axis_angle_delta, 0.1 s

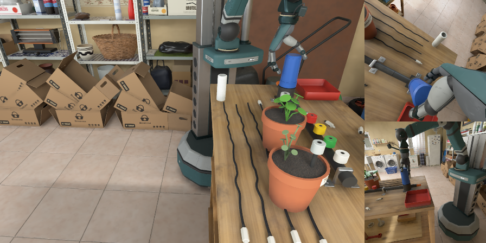R 623 -35 985, 35 49 -80, -46 -65 -60, 78, tips 15 0 124, 21 93 126, 4 93 125. Base. Camera 1338 -657 1249, -83 25 -50, 30 96 -1

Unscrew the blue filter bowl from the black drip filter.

position: 0.0 0.1 0.0; rotation: 0.00 0.00 -1.00 28.0; gripper: 7.7; thumb: 0.0 0.1 0.0; index: 0.0 0.0 0.0; middle: 0.0 0.0 0.0
base: 0.0 0.0 0.0
